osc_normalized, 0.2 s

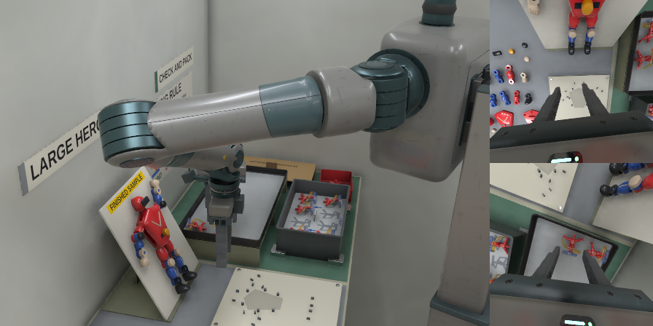R 547 60 110, -1 0 -100, 84 55 -1, 58. L 394 259 151, 0 0 -100, 47 -89 0, 54. Base. Camera -278 1175 907, 51 -75 -41, -82 -57 2

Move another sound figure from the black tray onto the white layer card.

[0.003, -0.001, -0.073, 0.000, 0.000, 0.000, 0.09, 0.000, 0.000, 0.000, 0.000, 0.000, 0.000, 0.16, 0.000, 0.000, 0.000]
